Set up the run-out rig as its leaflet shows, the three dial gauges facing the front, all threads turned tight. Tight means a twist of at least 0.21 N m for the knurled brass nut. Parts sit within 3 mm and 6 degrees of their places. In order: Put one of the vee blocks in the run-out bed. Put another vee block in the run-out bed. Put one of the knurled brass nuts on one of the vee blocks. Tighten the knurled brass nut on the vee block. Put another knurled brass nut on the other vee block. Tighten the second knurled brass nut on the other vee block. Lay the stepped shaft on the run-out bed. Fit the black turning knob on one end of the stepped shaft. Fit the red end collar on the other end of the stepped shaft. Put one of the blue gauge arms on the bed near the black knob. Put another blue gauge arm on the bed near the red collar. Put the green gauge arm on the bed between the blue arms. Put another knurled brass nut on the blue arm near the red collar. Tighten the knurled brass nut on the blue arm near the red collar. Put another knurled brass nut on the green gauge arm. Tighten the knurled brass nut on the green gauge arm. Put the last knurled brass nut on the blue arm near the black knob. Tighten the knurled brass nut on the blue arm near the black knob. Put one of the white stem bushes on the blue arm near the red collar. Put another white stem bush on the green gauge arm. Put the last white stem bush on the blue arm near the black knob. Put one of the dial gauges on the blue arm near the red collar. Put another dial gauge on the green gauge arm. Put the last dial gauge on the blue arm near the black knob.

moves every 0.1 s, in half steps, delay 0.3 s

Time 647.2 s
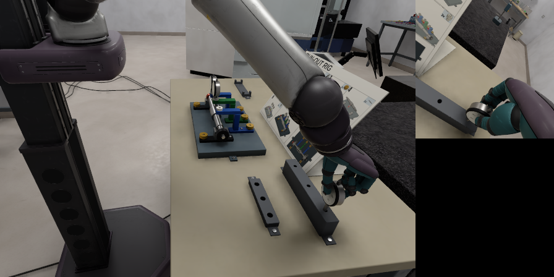C533 R568582339500600500599500513015t515536626i521566628m502565630r490540566l478539560e477476364

R430464603500498497500
R427470609
R425474611500498497500
R426474613
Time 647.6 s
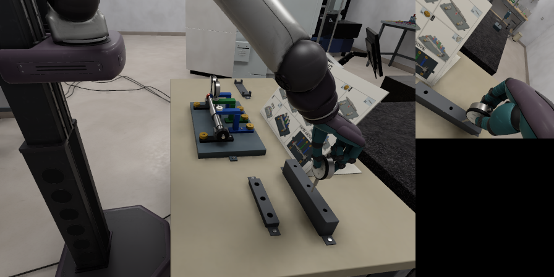C533 R562573349501600500599499514015t515536626i521566628m502565630r490540566l478539560e472465367

R426474613
R426474613500500497500
R426474613
R426474613500498497500
